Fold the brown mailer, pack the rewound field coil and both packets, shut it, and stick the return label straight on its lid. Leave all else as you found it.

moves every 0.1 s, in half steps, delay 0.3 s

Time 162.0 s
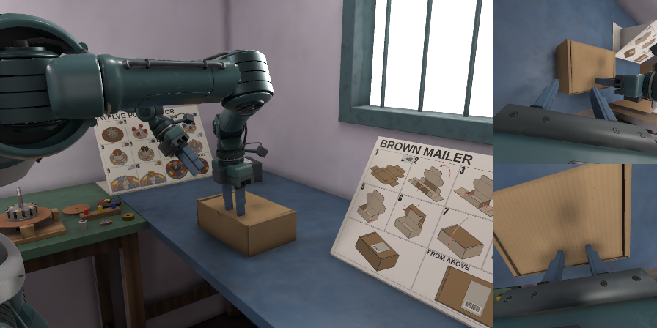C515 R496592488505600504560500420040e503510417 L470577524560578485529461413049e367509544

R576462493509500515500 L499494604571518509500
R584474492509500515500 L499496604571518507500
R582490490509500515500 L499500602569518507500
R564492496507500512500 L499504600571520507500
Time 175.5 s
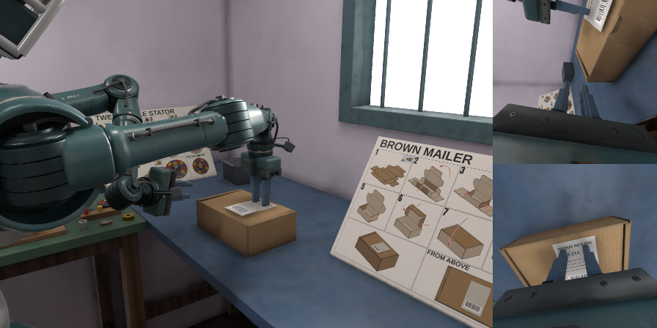C515 R512592501500600500560500420030e495530428 L465585502552525582479596484020e423523513

R456494465e529472458 L500498500
R466514472e520490471
R487524491
R498520498
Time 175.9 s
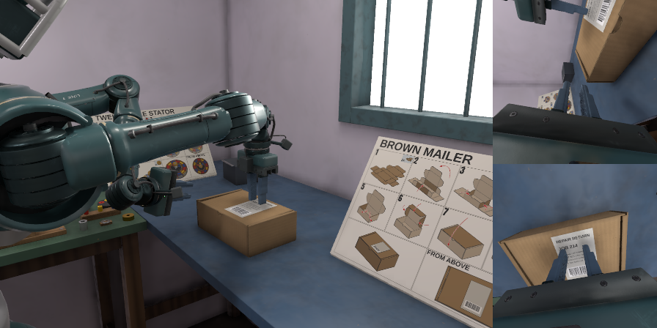C515 R507591496500600500561500420030e499526422 L465585502552526582479596484020e423523513

hold
R498498498
R494486494
R470486478
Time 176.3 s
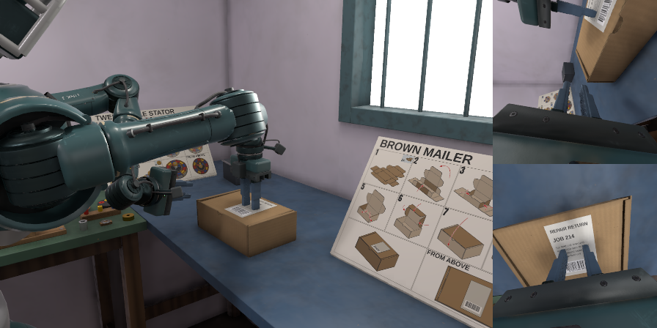C515 R506593495501600501560500420030e500526421 L465585502552525582479596484020e423523513

R451496463
R464512472
R487522489
R498520498
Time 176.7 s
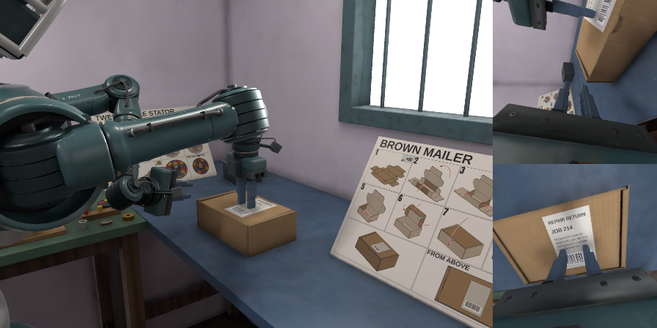C515 R500591491500600500560500420030e502524417 L465585502552526582479596484020e423523513

R500514500
hold
hold
R500494500 L495494510496500504540
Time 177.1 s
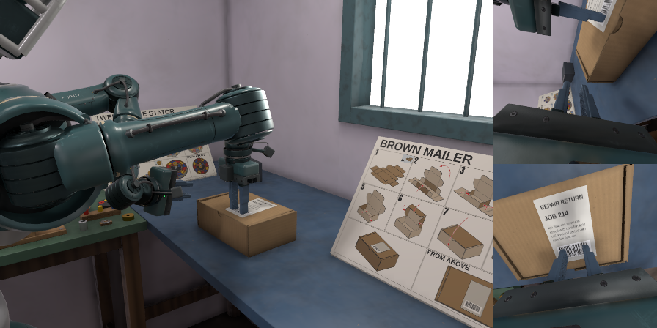C515 R498593489501600500560500420030e503525416 L465585502552525582479596484020e423523513

R502472494498500500540e500480494 L487486521494500506540
R506448468504500496500e513458459 L482482523495500508540
R512436433506500494500 L479482521495500508538
R516434415507500491500 L481482521495498508500
R518434415507500489500 L484482523494498506500
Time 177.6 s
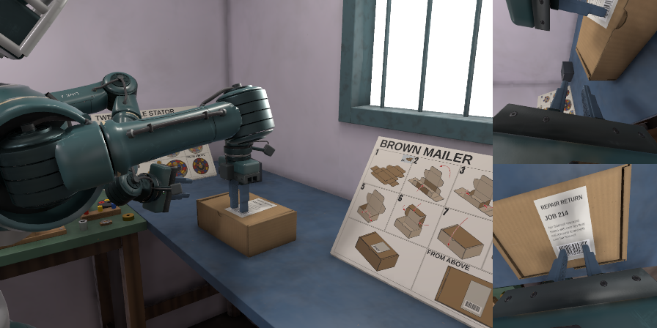C515 R498589488501600500561499420035e504520412 L463583505551529581476595481036e419519517

R516434415507500489500 L484482525494500506500e465468520
R515440421505500492500 L484484523494500506500
R509462449504500496500 L489490513496500504500
hold
